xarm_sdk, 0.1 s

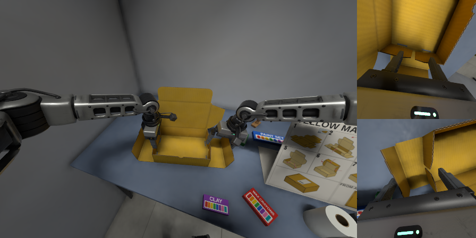R 419 -222 73, 3 20 -98, 16 97 21, 108. L 460 74 82, 1 0 -100, -99 16 -1, 66. Base. Head -4 45. Camera 120 -6 544, 71 -5 -70, -7 -100 0
right.set_servo_cartesian([419.4, -222.0, 72.7, 168.1, -0.2, 170.7])
right.set_gripper_position(835)
left.set_servo_cartesian([460.0, 73.9, 82.2, -179.5, -0.1, -98.9])
left.set_gripper_position(511)
base.move(0.0, 0.0, 0.0)
head.move(-4.1, 44.6)

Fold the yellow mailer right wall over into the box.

right.set_servo_cartesian([422.3, -214.9, 35.9, 168.1, -0.1, 170.6])
left.set_servo_cartesian([456.2, 75.4, 67.3, -179.9, -0.3, -98.9])
left.set_gripper_position(521)
base.move(-0.1, 0.1, 0.0)
